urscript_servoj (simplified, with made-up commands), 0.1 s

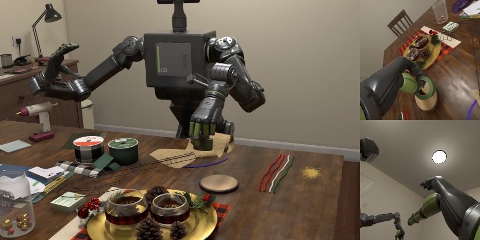R joints 29 48 -11 86 -5 76 103, 431 -256 321, 0 100 1, 1 -1 100, 96, tips 15 -12 123, 21 106 124, 4 106 125, -13 107 122, -28 104 102. L joints 58 31 -21 71 43 -80 2, 655 312 133, 4 -7 -100, -99 14 -5, 6, tips 15 -36 123, 24 -56 125, 6 -57 124, -10 -42 56, -22 -42 51. Torso joints 319. Camera 1802 731 580, -88 -37 -29, -38 93 -3
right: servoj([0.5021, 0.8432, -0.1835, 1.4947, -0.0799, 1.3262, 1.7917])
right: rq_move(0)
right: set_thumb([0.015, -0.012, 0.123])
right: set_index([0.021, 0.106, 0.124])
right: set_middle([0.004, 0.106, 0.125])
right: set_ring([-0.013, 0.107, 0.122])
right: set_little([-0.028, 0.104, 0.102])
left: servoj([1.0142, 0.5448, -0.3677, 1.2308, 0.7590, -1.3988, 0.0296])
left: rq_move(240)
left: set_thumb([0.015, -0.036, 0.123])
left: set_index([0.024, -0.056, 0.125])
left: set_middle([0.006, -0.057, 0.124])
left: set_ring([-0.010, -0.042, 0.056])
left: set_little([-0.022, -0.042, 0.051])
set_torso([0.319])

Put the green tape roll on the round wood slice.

left: servoj([1.0493, 0.5357, -0.3728, 1.0297, 0.7743, -1.3348, -0.0825])
left: rq_move(255)
left: set_thumb([0.016, -0.045, 0.120])
left: set_index([0.023, -0.051, 0.123])
left: set_middle([0.006, -0.051, 0.121])
left: set_ring([-0.011, -0.042, 0.056])
